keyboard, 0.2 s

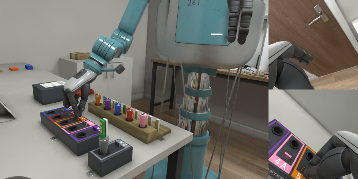R -168 251 578, -4 100 -3, -76 -5 -64, 0, tips 14 39 126, 17 48 125, 6 44 68. L 208 3 437, 0 100 0, 39 0 92, 96, tips 15 12 123, 21 -106 124, 4 -106 125. Base. Camera 313, 1 28 96, 100 -4 0

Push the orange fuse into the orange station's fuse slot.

R> d1 thumb 0 1 1
